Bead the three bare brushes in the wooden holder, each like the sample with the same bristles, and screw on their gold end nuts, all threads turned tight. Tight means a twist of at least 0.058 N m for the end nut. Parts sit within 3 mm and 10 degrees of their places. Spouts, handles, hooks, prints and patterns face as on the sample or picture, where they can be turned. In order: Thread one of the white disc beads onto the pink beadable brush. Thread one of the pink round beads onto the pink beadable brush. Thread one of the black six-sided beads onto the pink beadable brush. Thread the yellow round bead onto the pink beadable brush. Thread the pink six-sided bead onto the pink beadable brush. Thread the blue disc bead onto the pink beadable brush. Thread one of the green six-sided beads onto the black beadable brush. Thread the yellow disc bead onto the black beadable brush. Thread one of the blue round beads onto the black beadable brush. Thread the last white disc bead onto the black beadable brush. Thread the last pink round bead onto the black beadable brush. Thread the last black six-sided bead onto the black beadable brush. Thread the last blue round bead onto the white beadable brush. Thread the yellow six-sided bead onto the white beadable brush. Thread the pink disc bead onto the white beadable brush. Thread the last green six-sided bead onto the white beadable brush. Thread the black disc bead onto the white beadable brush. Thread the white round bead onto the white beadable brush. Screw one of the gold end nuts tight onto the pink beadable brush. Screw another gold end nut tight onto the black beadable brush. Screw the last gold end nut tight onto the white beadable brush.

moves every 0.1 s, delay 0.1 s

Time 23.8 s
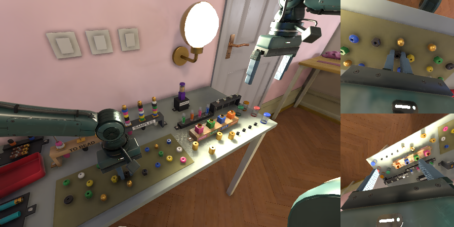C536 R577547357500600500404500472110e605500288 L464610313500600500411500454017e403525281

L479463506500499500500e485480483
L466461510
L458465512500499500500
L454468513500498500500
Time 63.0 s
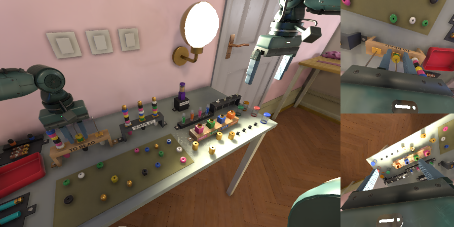C536 R577546357500600500404500472110e605500288 L424591334500600500414500449032e388525269

L552512503
L555515510499498500500
L555515512
L554514512500498499500e538507527
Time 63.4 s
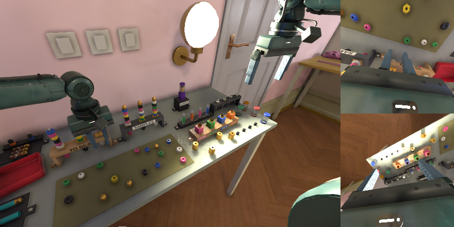C536 R577547357500600500404500472110e605500288 L445595332499600500415499447028e397524277

L554515512501498499500e541506525
L552515511501498500500
L548515510500498500500
L536512508
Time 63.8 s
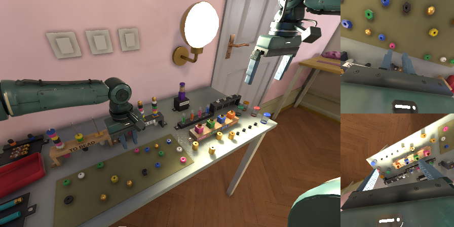C536 R577547357500600500404500472110e604500288 L467601337499600500417499445028e414528287

L524509505
L511505503
hold
hold
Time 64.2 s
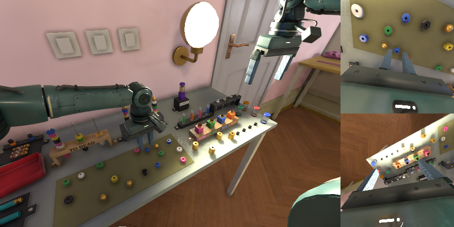C536 R577547357500600500404500472110e604500288 L478605339499600499417499444028e424532291

hold
hold
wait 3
L500503499
L500507499
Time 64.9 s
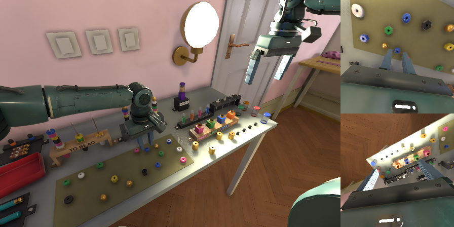C536 R577547357500600500404500472110e605500288 L478605339500600500417500444028e424532291

L500511500
L500512500
L500511500
L500508500
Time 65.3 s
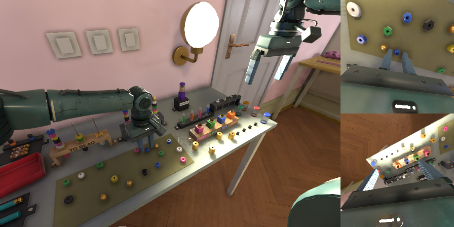C536 R577547357500600500404500472110e605500288 L478609339500600500417499444028e424534291

L500504500
L500502500
hold
L500500500500500500472
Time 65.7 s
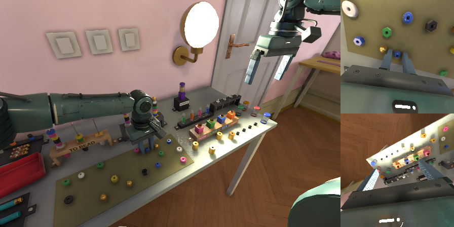C536 R577547357500600500404500472110e605500288 L478611339500600500417500444028e424535291

hold
hold
hold
hold
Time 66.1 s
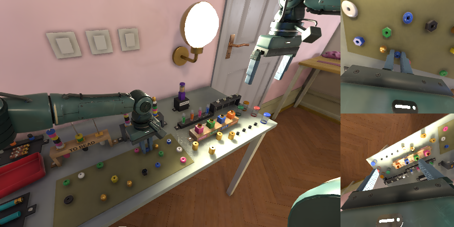C536 R577547357500600500404500472110e605500288 L478611339500600500417500444017e424535291

hold
L500492500
L498483500
L490470500e491481495
L479462500e483476491
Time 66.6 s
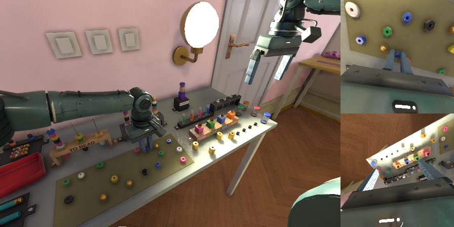C536 R577547357500600500404500472110e605500288 L477608339500600500417500444017e423533291

L466461500500501500500e473477486
L458465499500502500500e468481483
L454468499e468485482
L453468499500501500500e470486481
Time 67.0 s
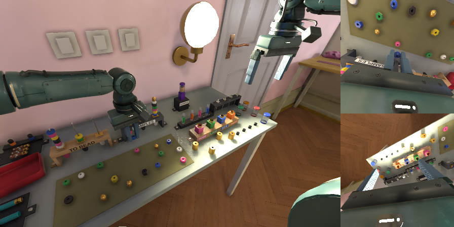C536 R577547357500600500404500472110e605500288 L465593339500600500416500445017e413524286

L453468499499502500500e473487480
L453467499
L453468499500501500500
L454470499500501500500
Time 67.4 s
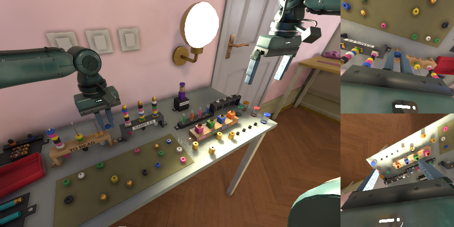C536 R577547357500600500404500472110e605500288 L446579339500600500415500447017e402519278

L453474499500502501500
L455481499e486494485
L464489500e489496488
L475496500e493499493
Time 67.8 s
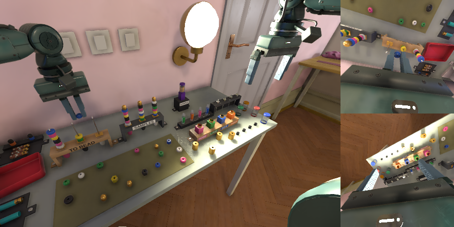C536 R577547357500600500404500472110e605500288 L425568339500600500414500449017e393516270

L487500500
hold
hold
hold
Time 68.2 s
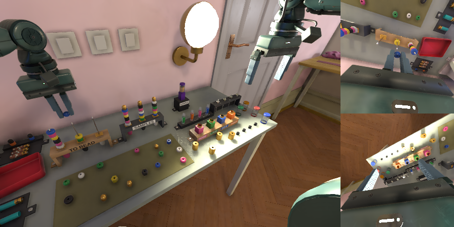C536 R577547357500600500404500472110e605500288 L420567339500600500414500449017e392516269

hold
hold
L501500500
hold
L501501500
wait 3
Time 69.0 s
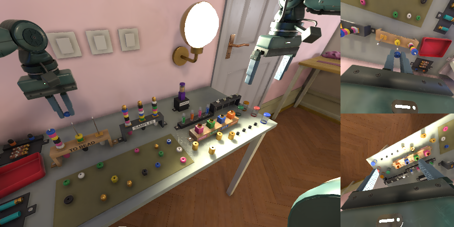C536 R577547357500600500404500472110e605500288 L420568339500600500414500449017e392516270

L500506500
L500513499
L499516499
L499515500
L500516500
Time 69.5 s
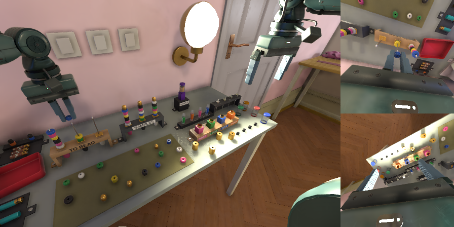C536 R577547357500600500404500472110e605500288 L420572339500600500414500449017e391518270

L500519500
L499527500
L500533501e498512502
L500529500
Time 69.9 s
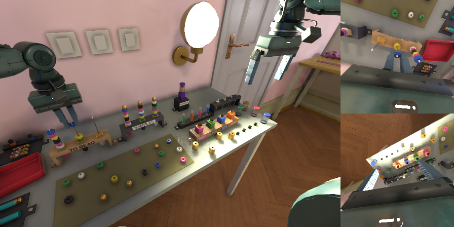C536 R577547357500600500404500472110e605500288 L420580339500600500414500449017e390522270

L500518500500500500511
L500509500
hold
hold
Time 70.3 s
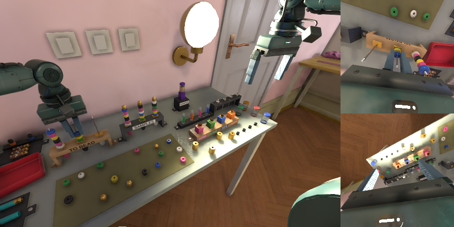C536 R577546357500600500404500472110e605500288 L420589339500600500414500449017e390525271

hold
hold
hold
hold
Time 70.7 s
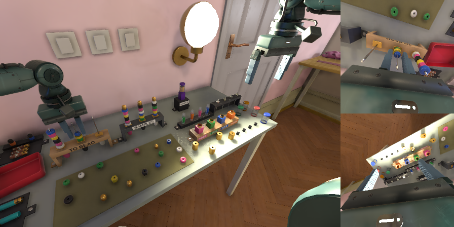C536 R577546357500600500404500472110e604500288 L420589339500600500414500449028e390525271

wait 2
L504499494
L509499486
L520498478
L532499476500500500504
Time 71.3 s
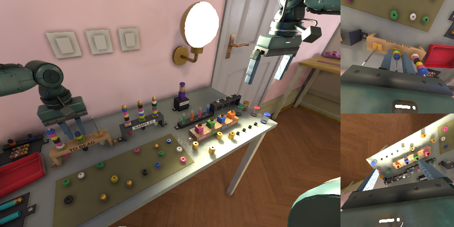C536 R577546357500600500404500472110e604500288 L422589336500600500414500449028e389525269

L544503486e510493508
L550508499e522495520
L554510506
L554510507500501499500
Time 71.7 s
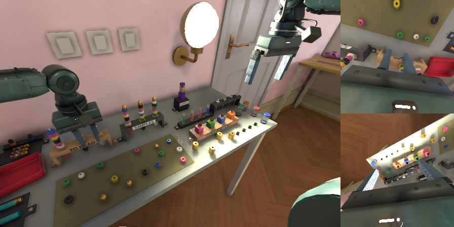C536 R577546357500600500404500472110e605500288 L438590330500600500414500449032e392523272

L553510508500501499500
L553510508
L554510508e540505523
L554510508500501500500e543504521
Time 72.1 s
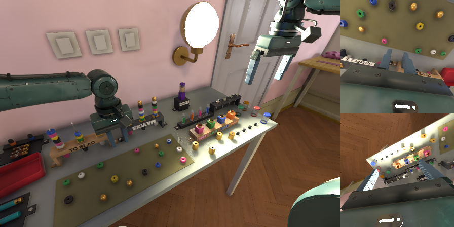C536 R577547357500600500404500472110e605500288 L460594333500600500414500450032e406525283

L553510507e543507518
L553511507e545510516
L552510508e546511513
L553510508e548513510
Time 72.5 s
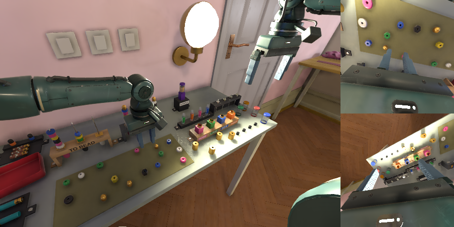C536 R577547357500600500404500472110e605500288 L482598336500600499413499450032e425528291

L550511507501501499500e547513507
L546513506e545513503
L534511505
L522508503500500500500
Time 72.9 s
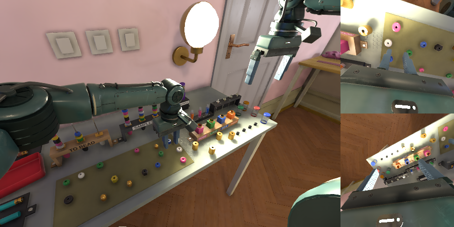C536 R577547357500600500404500472110e604500288 L503603339500600500413500451032e445533293

L510504502
hold
hold
hold
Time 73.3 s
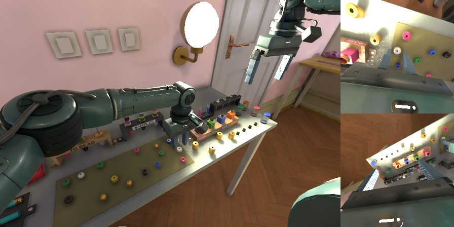C536 R577546357500600500404500472110e604500288 L509605339500600500413500451032e452536293

hold
L500504500
L500508500
L500511500
L500511500
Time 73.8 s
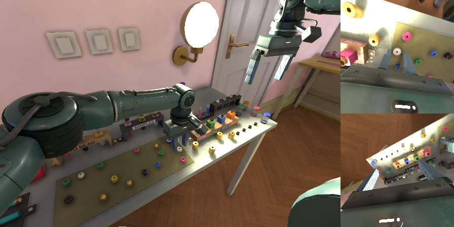C536 R577546357500600500404500472110e604500288 L509607339500600500413500451032e452537293

L500510500
L500508500
L500504500
hold
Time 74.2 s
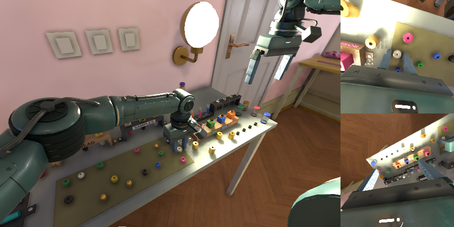C536 R577546357500600500404500472110e604500288 L509611339500600500413500451032e452539293

L500500500
L500500500500500500468
hold
hold
hold
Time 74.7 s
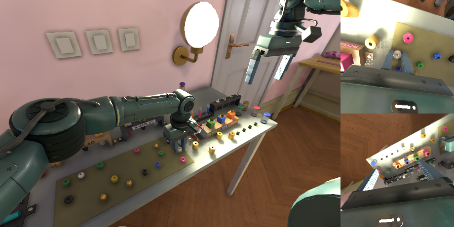C536 R577546357500600500404500472110e604500288 L509611339500600500413500451022e452540293

hold
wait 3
L500492500
L497482500
L486471500
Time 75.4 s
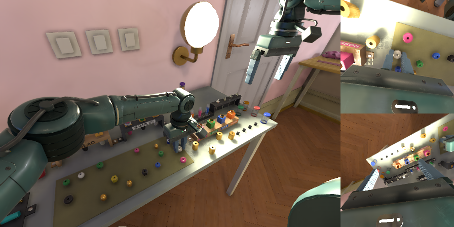C536 R577546357500600500404500472110e604500288 L509609339500600500413500451022e452539293

L473466500
L459467500e460474497
L451473499e455476494
L447477499
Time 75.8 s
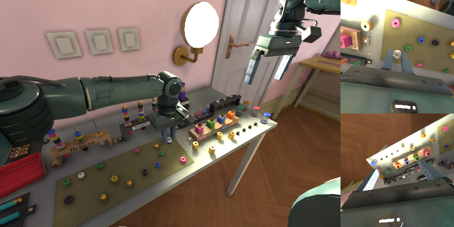C536 R577547357500600500404500472110e604500288 L496596339500600500413500451022e441531293

L446478499
L445477499500499500500
L446477499e460486484
L446477499
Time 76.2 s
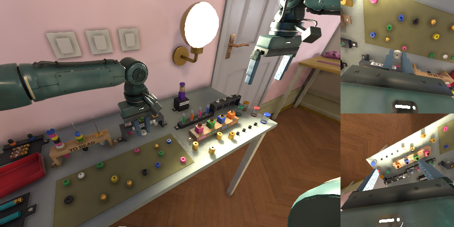C536 R577547357500600500404500472110e605500288 L474587339501600500413501450022e421524289

L446477499
L447478499
L445477499500499501500e471491480
L446477499e474490479
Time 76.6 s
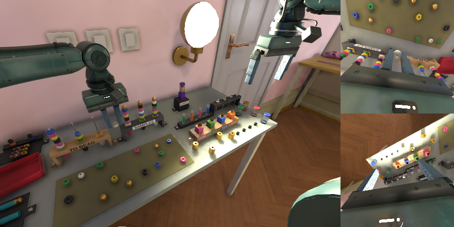C536 R577546357500600500404500472110e605500288 L452577339501600500413501450022e406520281

L447478499e477492480
L447482499e479496482
L449487499e482499485
L461493499
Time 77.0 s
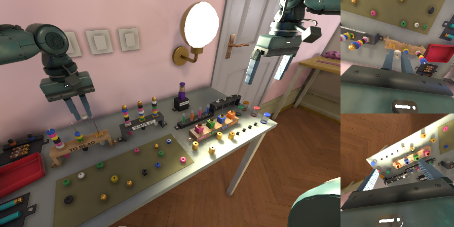C536 R577547357500600500404500472110e605500288 L427568339501600500414501450022e394517272

L473497499
L487500500
hold
hold
